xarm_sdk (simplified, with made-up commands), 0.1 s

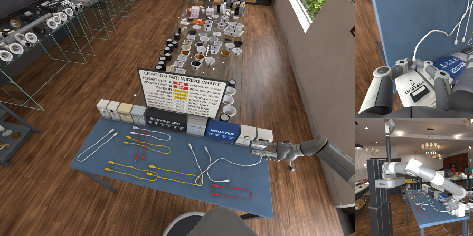R 625 147 63, -27 49 -83, -48 68 56, 5, tips 0 -15 175, 30 125 156, 0 13 177, -30 126 156. Base. Head 48 54. Camera -11 211 969, 39 44 -81, 75 -67 0
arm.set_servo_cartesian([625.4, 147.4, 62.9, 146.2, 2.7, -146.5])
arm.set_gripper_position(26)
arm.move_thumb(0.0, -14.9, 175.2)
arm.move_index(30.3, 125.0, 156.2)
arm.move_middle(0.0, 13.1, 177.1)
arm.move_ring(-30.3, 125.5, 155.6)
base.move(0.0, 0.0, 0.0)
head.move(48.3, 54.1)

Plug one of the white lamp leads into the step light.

arm.set_servo_cartesian([633.7, 152.1, 60.8, 146.2, 2.7, -146.0])
arm.set_gripper_position(0)
arm.move_thumb(0.0, 6.5, 164.4)
arm.move_index(30.3, 125.5, 155.8)
arm.move_middle(0.0, -19.4, 159.6)
arm.move_ring(-30.3, 125.9, 155.2)
